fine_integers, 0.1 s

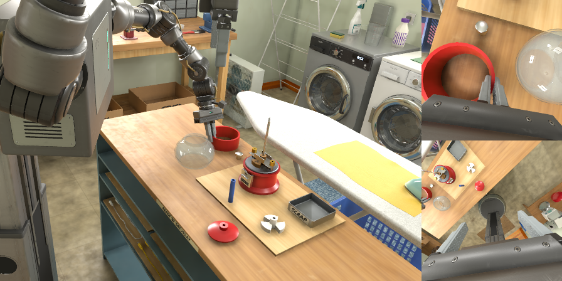R 380 -77 579, 0 0 -100, 0 -100 0, 110. L 460 523 39, 21 -37 -91, -87 -50 0, 7. Base. Camera 283 -896 828, 11 87 -49, 99 -7 8
37957,-7693,57910,31412,-11,-7,11000,45983,52308,3877,24837,-14354,5479,686,0,0,0

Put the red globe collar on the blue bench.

37932,-7734,57914,31416,-10,-2,11000,45975,52301,3679,24826,-14357,5486,2586,-9,0,2
